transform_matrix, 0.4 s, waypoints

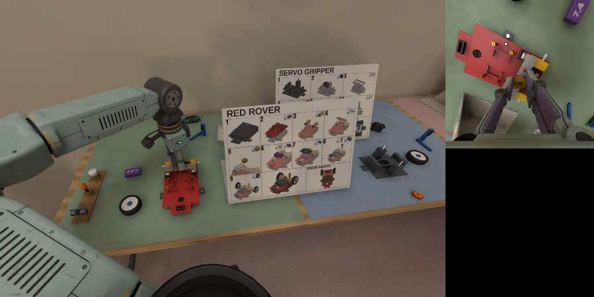R 673 71 89, 0 0 -100, 90 44 0, 23. Base. Head -8 45. Camera 237 -11 572, 70 -10 -71, -14 -99 0
matrix: -0.442 0.897 -0.002 0.673 0.897 0.442 0.001 0.071 0.002 -0.001 -1.000 0.089; gripper: 0.023
base: 0.000 0.000 0.000
head: -0.139 0.784

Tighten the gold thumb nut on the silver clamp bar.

matrix: 0.302 0.953 -0.001 0.673 0.953 -0.302 0.003 0.071 0.002 -0.001 -1.000 0.088; gripper: 0.011
head: -0.133 0.783
